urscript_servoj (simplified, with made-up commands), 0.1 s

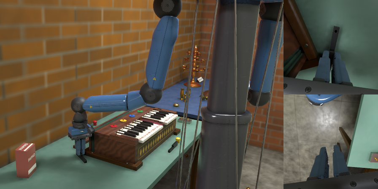R joints -10 -3 114 0 -112 24, 404 -159 186, 0 0 -100, 24 97 0, 15. L joints 83 2 82 0 -83 -52, 122 572 31, 0 0 -100, -51 86 0, 10. Torso joints 785. Base. Camera -1197 371 677, 96 -5 -27, -4 -100 4
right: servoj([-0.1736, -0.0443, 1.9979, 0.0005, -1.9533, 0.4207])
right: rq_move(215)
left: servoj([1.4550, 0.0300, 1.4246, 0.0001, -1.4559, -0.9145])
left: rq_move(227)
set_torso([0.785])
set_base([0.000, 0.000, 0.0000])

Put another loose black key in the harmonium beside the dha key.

left: servoj([1.4549, 0.0270, 1.4422, 0.0001, -1.4704, -0.9143])
left: rq_move(254)
set_base([0.000, 0.000, -0.0002])
